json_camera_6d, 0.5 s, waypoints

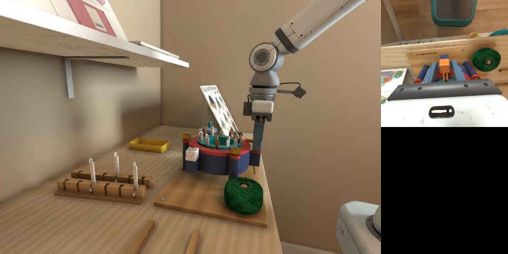R 184 46 560, -3 98 22, -26 20 -94, 38. Base. Camera 1060, 3 -98 -22
{"arm": {"position": [0.184, 0.046, 0.560], "rotation": [0.965, 0.090, -0.248, -0.261, 0.203, -0.944], "gripper": 0.038}, "base": [0.000, 0.000, 0.000]}

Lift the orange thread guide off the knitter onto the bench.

{"arm": {"position": [0.184, 0.046, 0.560], "rotation": [0.968, 0.075, -0.241, -0.251, 0.202, -0.947], "gripper": 0.000}, "base": [0.000, 0.000, 0.000]}
